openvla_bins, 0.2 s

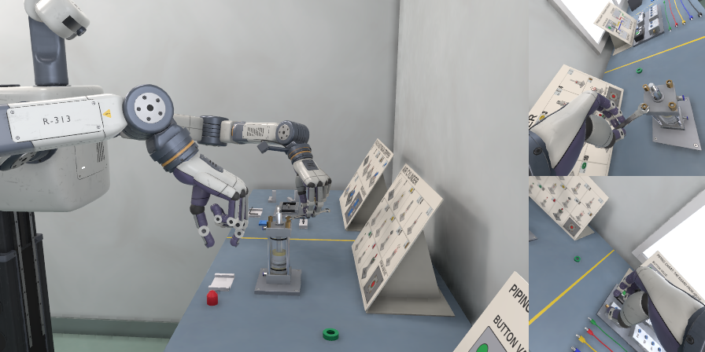R -65 96 742, 1 98 20, 100 -2 9, 12, tips 15 28 124, 16 66 126, 7 44 74, -10 40 66, -22 39 60. L 116 94 1244, 3 99 16, -45 -13 88, 6, tips 14 -33 125, 24 -55 125, 6 -53 125, -10 -43 56, -22 -42 51. Base. Camera 517, -1 -98 -20

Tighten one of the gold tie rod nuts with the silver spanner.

128 128 128 128 128 128 32 128 128 128 128 128 128 128 128 128 128 128 128 128 128 128 127 128 130 128 121 127 0 128 128 128 128 128 128 128 128 128 128 128 128 128 128 128 128 128 128
